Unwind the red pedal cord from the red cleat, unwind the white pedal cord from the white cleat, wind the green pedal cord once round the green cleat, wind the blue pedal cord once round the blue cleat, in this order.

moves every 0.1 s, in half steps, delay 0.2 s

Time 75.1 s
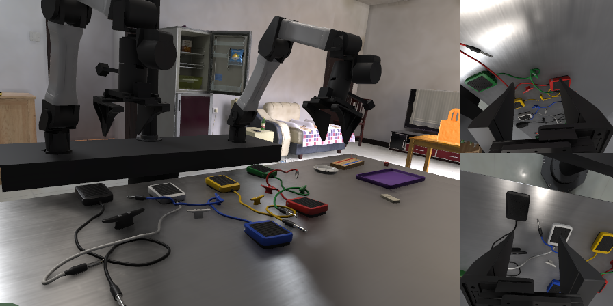C513 R443537435499600502582499558075 L574541475475595484555501416074

done
